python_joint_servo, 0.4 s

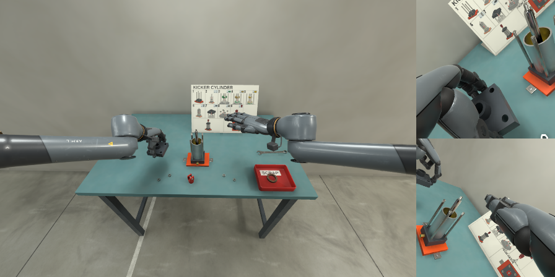R joints 83 88 -101 125 29 -12 67, 579 -136 239, 26 23 -94, 73 59 35, 28, tips 58 103 74, 33 142 96, 6 153 101, -22 144 97. L joints 86 80 -106 117 48 -38 71, 602 224 158, 0 0 -100, -99 16 0, 66, tips 16 -6 124, 27 -89 125, 6 -89 125, -14 -43 57. Torso joints 674. Base. Head 0 42. Camera 134 0 636, 74 0 -67, 0 -100 0
right.servo_j([1.457, 1.533, -1.771, 2.177, 0.510, -0.212, 1.163])
right.gripper.move(0.028)
right.move_thumb(0.058, 0.103, 0.074)
right.move_index(0.033, 0.142, 0.096)
right.move_middle(0.006, 0.153, 0.101)
right.move_ring(-0.022, 0.144, 0.097)
left.servo_j([1.495, 1.404, -1.846, 2.048, 0.846, -0.661, 1.236])
left.gripper.move(0.066)
left.move_thumb(0.016, -0.006, 0.124)
left.move_index(0.027, -0.089, 0.125)
left.move_middle(0.006, -0.089, 0.125)
left.move_ring(-0.014, -0.043, 0.057)
torso.move(0.674)
base.move(0.000, 0.000, 0.000)
head.move(0.001, 0.733)

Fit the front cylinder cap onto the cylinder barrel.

right.servo_j([1.460, 1.535, -1.772, 2.181, 0.512, -0.213, 1.162])
right.move_thumb(0.057, 0.103, 0.074)
right.move_index(0.034, 0.142, 0.096)
right.move_ring(-0.022, 0.144, 0.098)
left.servo_j([1.665, 1.231, -1.773, 1.985, 1.041, -0.892, 1.320])
left.gripper.move(0.051)
left.move_thumb(0.018, -0.030, 0.122)
left.move_index(0.026, -0.076, 0.125)
left.move_middle(0.006, -0.076, 0.124)
left.move_ring(-0.013, -0.042, 0.057)
head.move(0.002, 0.733)
